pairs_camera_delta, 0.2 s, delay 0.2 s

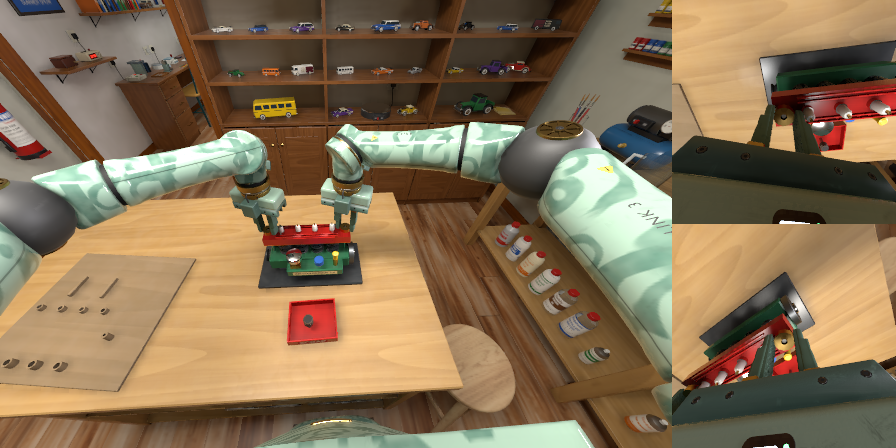R 25 2 584, 0 70 72, 95 22 -21, 26. L -176 10 577, 0 70 72, 96 21 -20, 26. Base. Camera 591, 0 -70 -72

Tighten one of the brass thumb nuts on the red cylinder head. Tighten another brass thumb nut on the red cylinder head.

R: position x=-1 y=+0 z=-1 rotation rx=-0.1 ry=+36.6 rz=+37.6 grip=-26 | L: position x=-1 y=+1 z=-1 rotation rx=+0.0 ry=+36.8 rz=+37.9 grip=-26 | base forward=+0 left=+0 turn_left=+0.0
